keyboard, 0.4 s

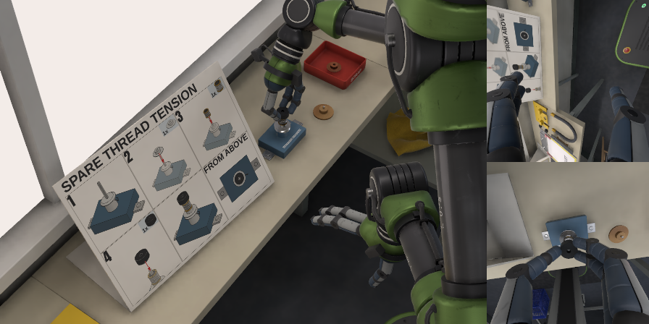R 55 1251 1202, 1 100 0, 66 0 75, 17, tips 0 -18 144, 12 16 146, -12 16 146. L 156 1162 783, -43 82 38, 62 57 -54, 126, tips 0 75 145, 12 -74 147, -12 -74 147. Base. Camera 1349, -2 76 65, 100 2 0

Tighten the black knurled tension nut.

R> d1 f1 e1 x15
